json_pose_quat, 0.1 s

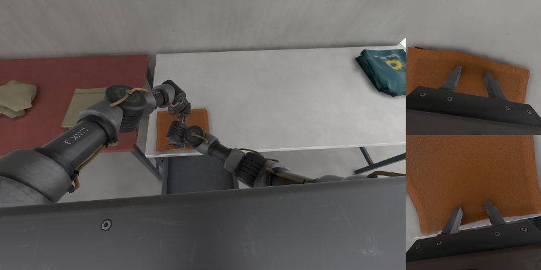R 484 67 822, 26 -1 -97, -2 -100 0, 54. L 662 70 823, 37 -1 -93, -2 -100 0, 54. Base. Camera 114 -5 1583, 47 -4 -88, -7 -100 0
{"right": {"position": [0.484, 0.067, 0.822], "rotation": [0.002, 0.991, -0.011, 0.131], "gripper": 0.054}, "left": {"position": [0.662, 0.070, 0.823], "rotation": [0.004, 0.982, -0.009, 0.187], "gripper": 0.054}, "base": [0.000, 0.000, 0.000]}

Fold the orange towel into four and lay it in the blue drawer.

{"right": {"position": [0.485, 0.067, 0.819]}, "left": {"position": [0.663, 0.070, 0.820]}}
